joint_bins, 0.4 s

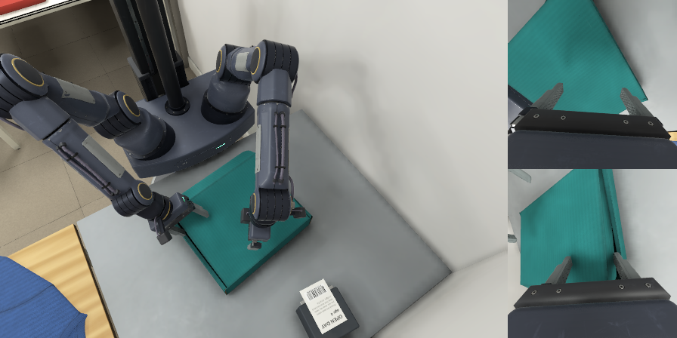R joints 12 22 7 123 11 25 -13, 407 -150 122, 18 44 -88, -1 -89 -45, 79. L joints -24 57 1 64 -10 79 87, 513 -15 161, -24 -5 -97, 81 -56 -17, 110. Torso joints 474. Base. Camera 781 -181 985, -43 27 -86, 52 85 0

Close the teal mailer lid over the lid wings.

128 128 128 128 128 128 128 183 157 164 176 70 90 175 209 255 128 128 128 128
